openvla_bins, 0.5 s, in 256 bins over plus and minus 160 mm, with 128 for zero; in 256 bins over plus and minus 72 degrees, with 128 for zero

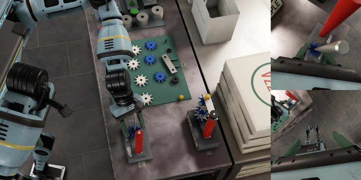R -236 86 1034, 0 51 86, -21 84 -50, 110. L -3 142 1421, 26 83 48, -87 42 -26, 54. Base. Camera 1334, 0 -52 -86

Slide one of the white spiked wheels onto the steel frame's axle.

128 128 128 128 128 128 255 123 119 130 128 128 128 158 128 128 128
